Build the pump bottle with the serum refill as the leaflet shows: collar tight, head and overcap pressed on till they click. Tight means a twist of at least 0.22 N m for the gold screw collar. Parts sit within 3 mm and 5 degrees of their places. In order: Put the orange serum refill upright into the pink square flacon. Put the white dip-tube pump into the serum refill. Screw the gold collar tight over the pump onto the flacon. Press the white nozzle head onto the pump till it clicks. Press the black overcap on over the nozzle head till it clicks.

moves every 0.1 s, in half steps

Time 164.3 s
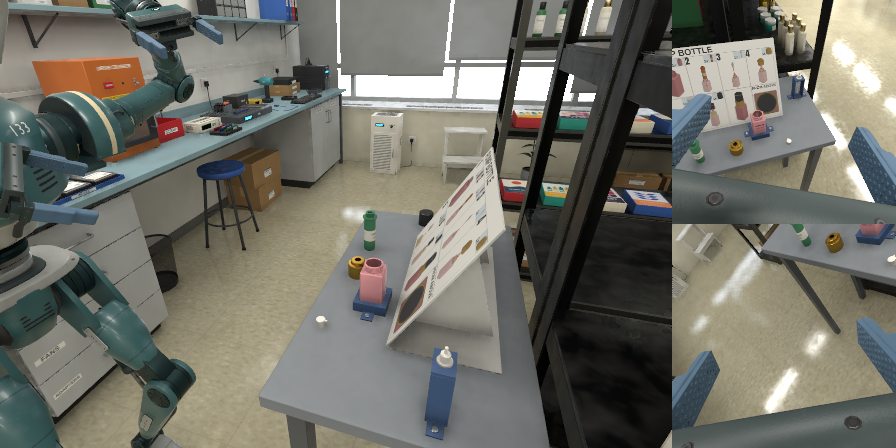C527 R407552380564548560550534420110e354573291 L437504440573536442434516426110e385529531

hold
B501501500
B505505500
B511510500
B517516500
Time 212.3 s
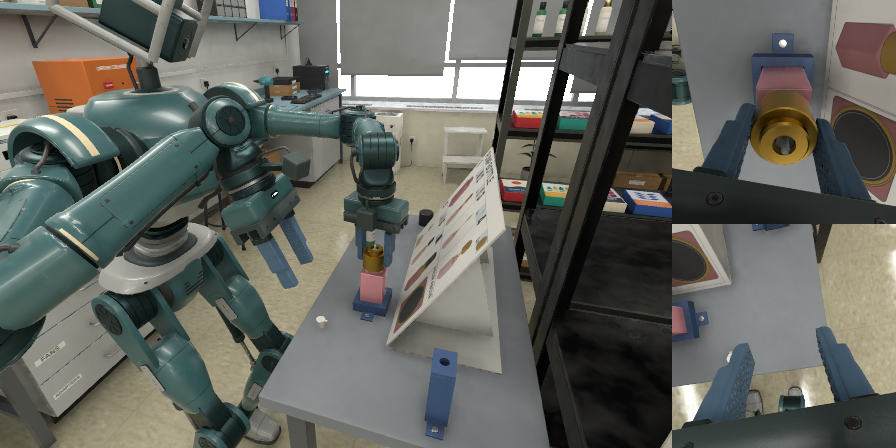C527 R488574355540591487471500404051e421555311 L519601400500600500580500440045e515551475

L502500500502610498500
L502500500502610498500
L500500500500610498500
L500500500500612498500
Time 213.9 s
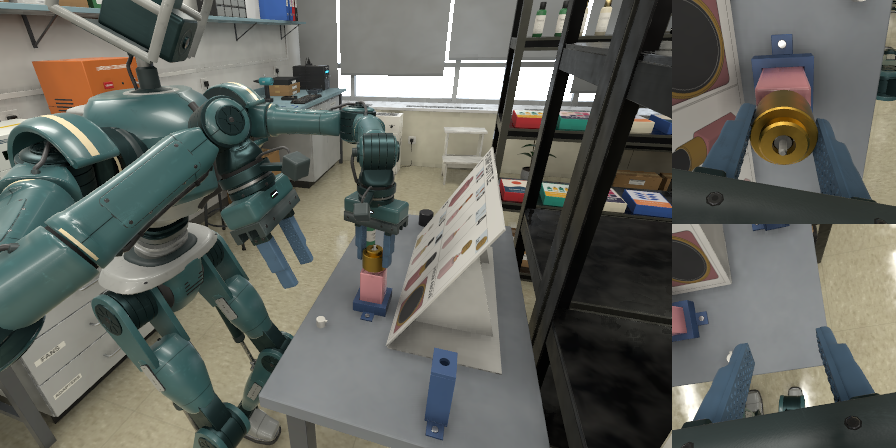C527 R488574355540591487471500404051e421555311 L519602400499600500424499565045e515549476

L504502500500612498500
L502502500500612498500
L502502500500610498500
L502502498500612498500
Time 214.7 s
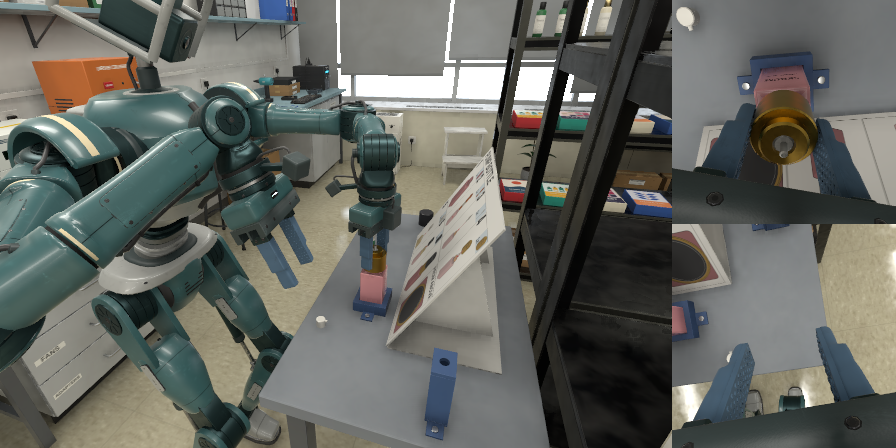C527 R488574355540591487471500404051e421555311 L519602400499600501568500573045e515549475

L502502500500592498500
L502502498500566498500
L502502498500536498500
hold
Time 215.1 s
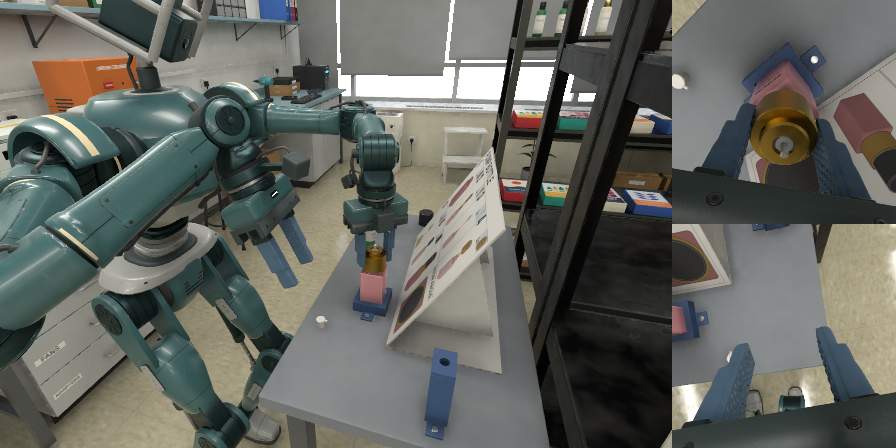C527 R488574355540591487471500404051e421555311 L519602400499600501595500531045e515548475

hold
hold
L502502500498500500514
hold
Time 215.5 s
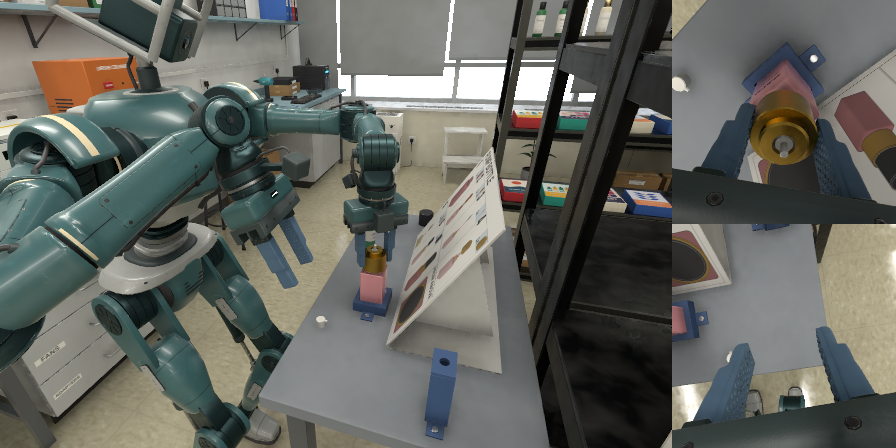C527 R488574355540591487471500404051e421555311 L519602400499600500595501530050e515548475

hold
hold
L500500500500486498500
L500500500500464500500
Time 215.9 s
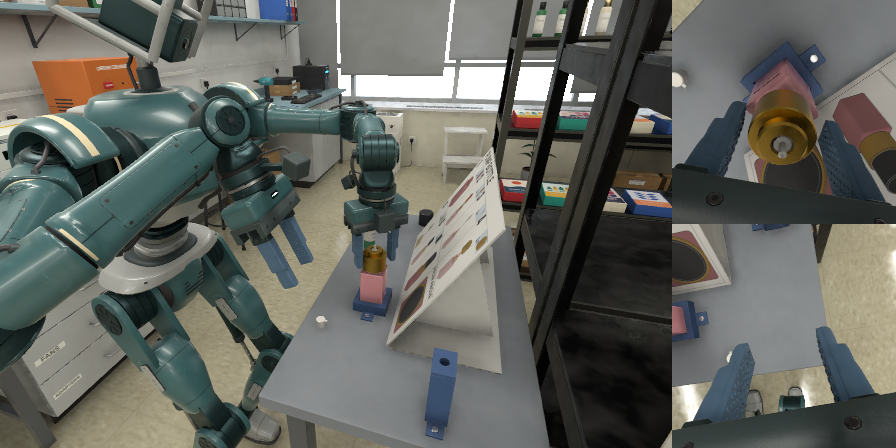C527 R488574355540591487471500404051e421555311 L519602400500600500593500536059e515549476

L500500500500438500500
L500500498500410500500
L498500498500396500500
L500500500500390500500
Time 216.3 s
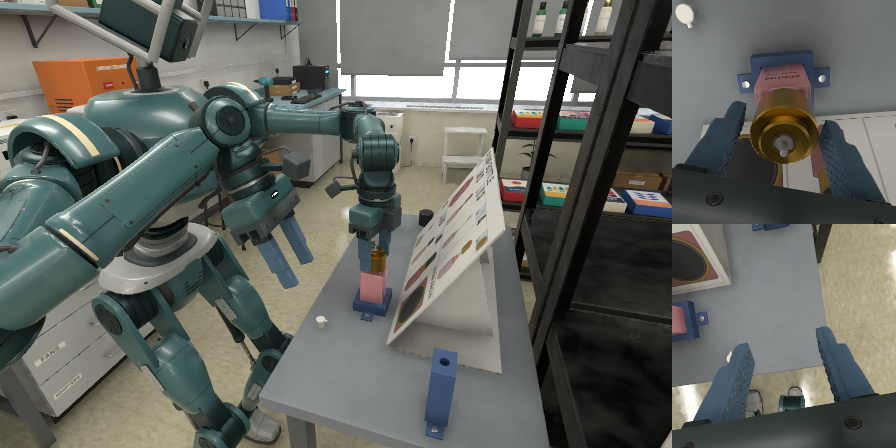C527 R488574355540591487471500404051e421555311 L519602400500600500552500585059e515549475

L500500500498388500500
L500500500498388500500
L500500500498390500500
L500500500500388500500
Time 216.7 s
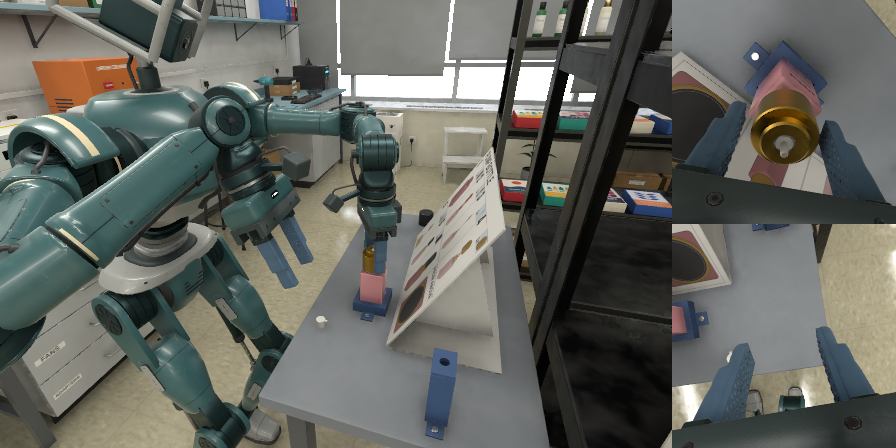C527 R488574355540591487471500404051e421555311 L519602400500600500474500597059e515549476

L500498500500388500500
L500498500498390500500
L500500500498390500500
L500500500498390500500e500498502
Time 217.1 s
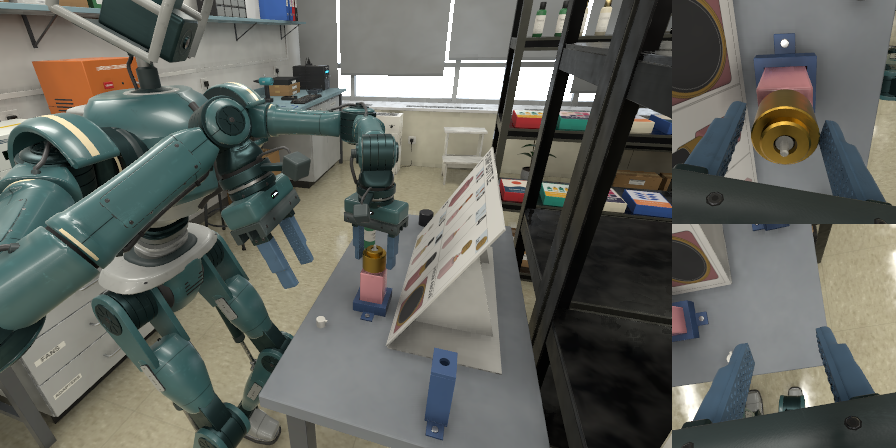C527 R488574355540591487471500404051e421555311 L519602400500600500412500548059e515550476

L500500500498388500500
L500500500500390500500
L500502500500388502500
L500500500498388500500
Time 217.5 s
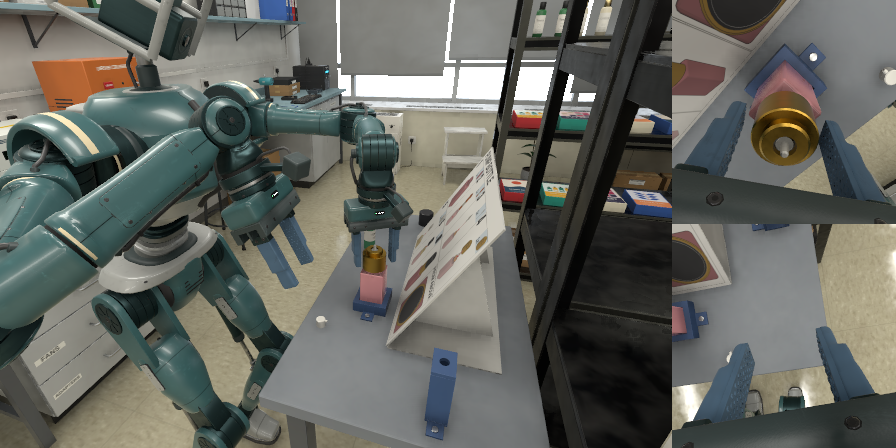C527 R488574355540591487471500404051e421555311 L519602400500600500404500471059e515550475

L500500500498388500500
L500500500500388500500
L500500500500390500500
L500500500500390500500
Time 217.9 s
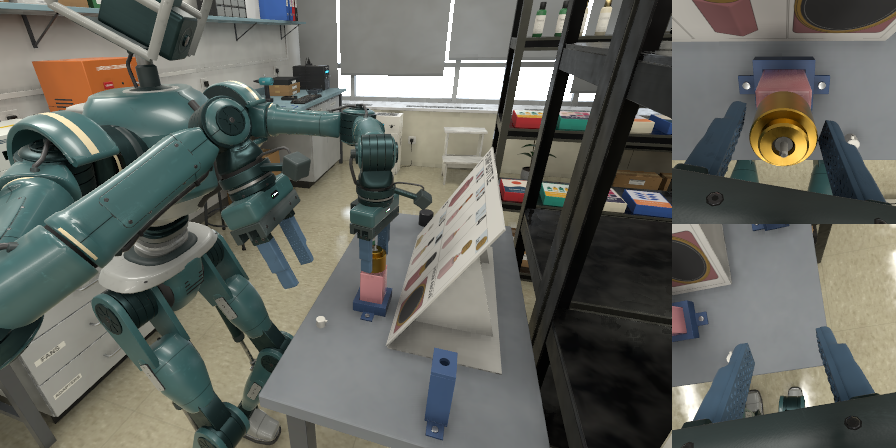C527 R488574355540591487471500404051e421555311 L519602400501600500455500411059e515551475

L500498500498388500500
L500498500498390500500
L500500500498390500500
L500500500500390500500e500498498
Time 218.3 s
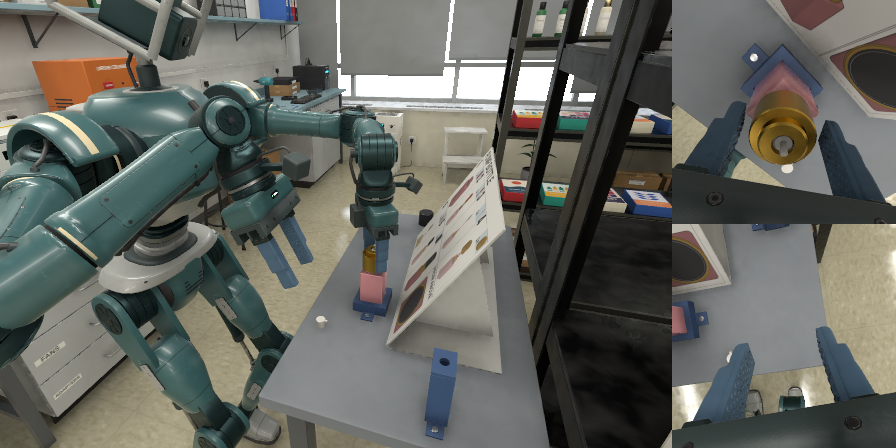C527 R488574355540591487471500404051e421555311 L519602400501600500532500405059e515552475

L500500500500388502500
L500500500500386502500
L500500500500400500500
L500500500500422500500
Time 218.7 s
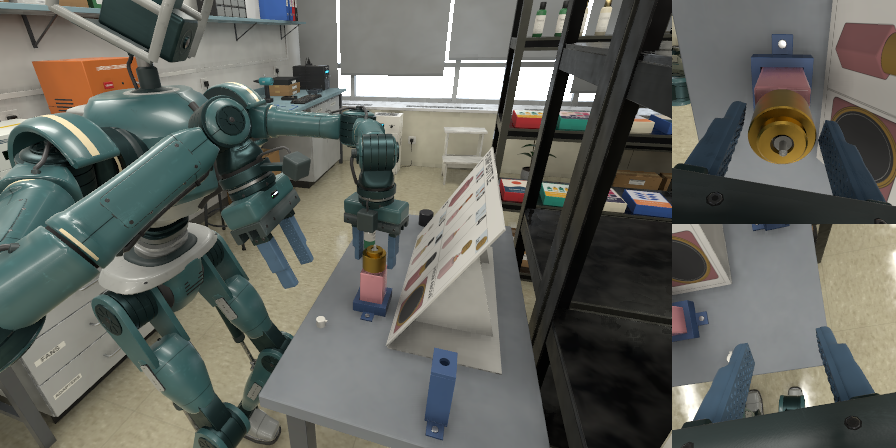C527 R488574355540591487471500404051e421555311 L519602400500600501589500454059e515552475

L500500500500450500500
L500500502500478500500
hold
L500500500
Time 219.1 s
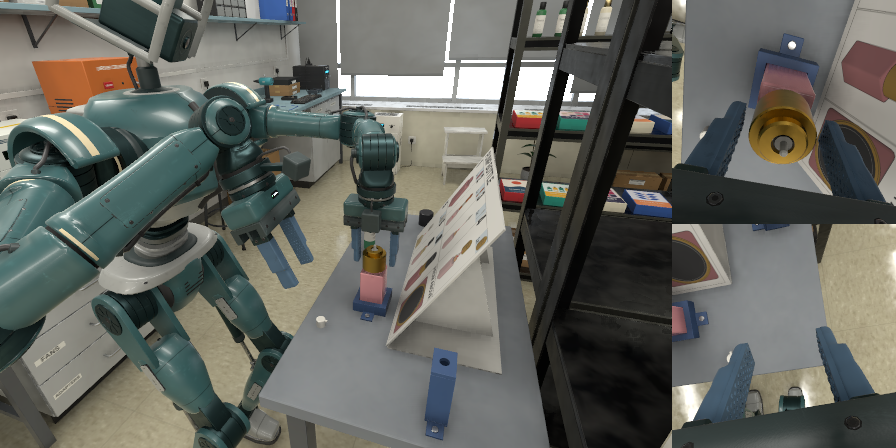C527 R488574355540591487471500404051e421555311 L519602400500600501595500468059e515552475

L500500500500500500460
L500500500500500500460
L500500500500500500460
L500500500500500500460
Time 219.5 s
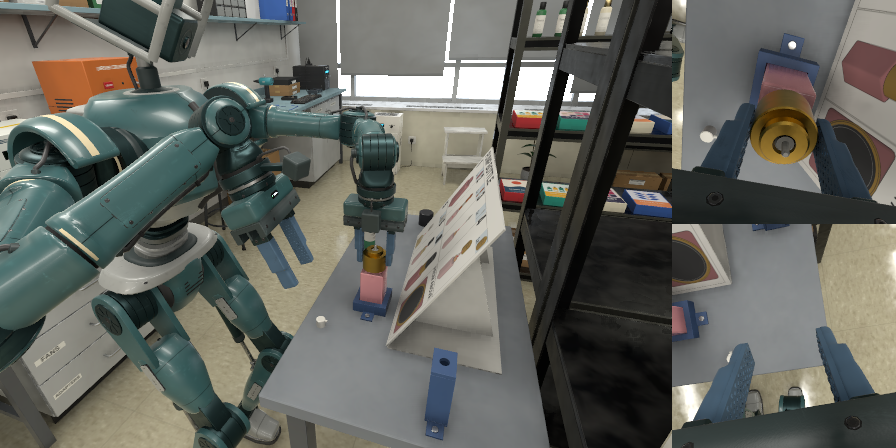C527 R488574355540591487471500404051e421555311 L519602400500600501595500469046e515552475

L502500500500500500490
L502500500500500500490
L502500500500500500490
hold
hold
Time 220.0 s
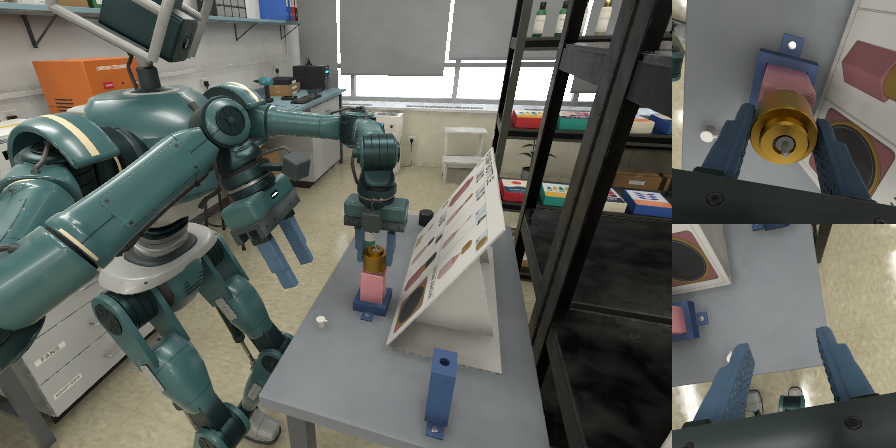C527 R488574355540591487471500404051e421555311 L519602400499600501595501469046e515552475

hold
hold
L500500500500524498500
L500500500500550498500
L502500500500578498500
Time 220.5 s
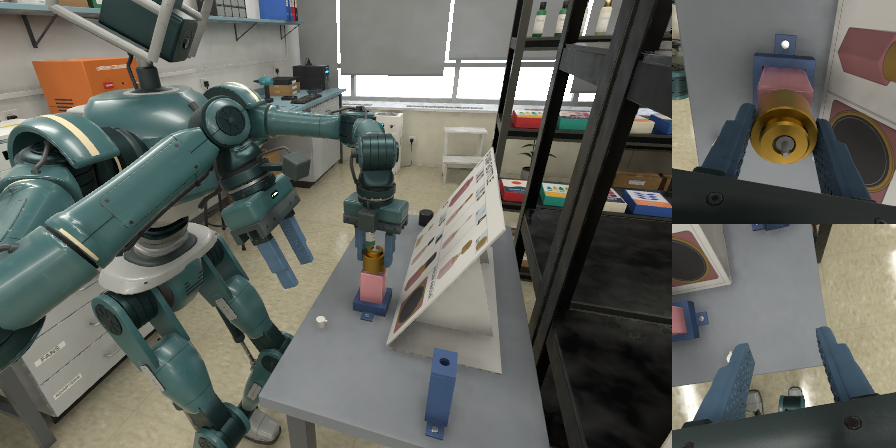C527 R488574355540591487471500404051e421555311 L519602400500600501585500447046e515552475

L502500500500598500500
L502500500500610500500
L502502500500610498500
L500502500500610498500
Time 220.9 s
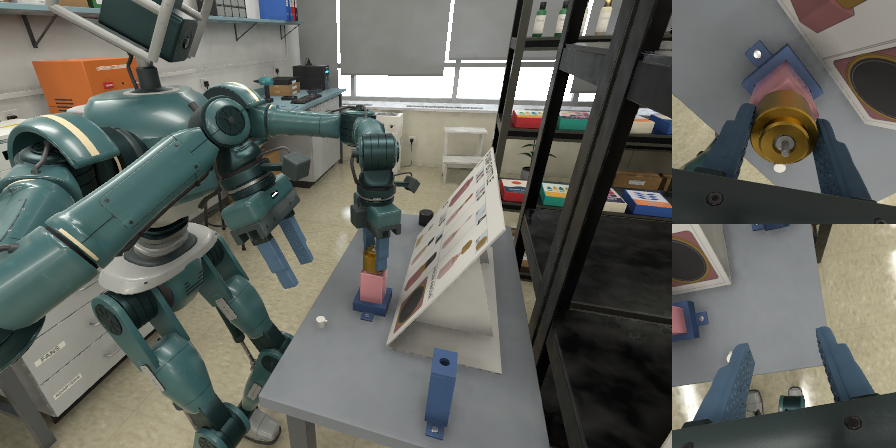C527 R488574355540591487471500404051e421555311 L519602400500600500523500403046e515551475

L500502500502612498500
L500502500502612498500
L500502500502612498500
L502502500502612500500
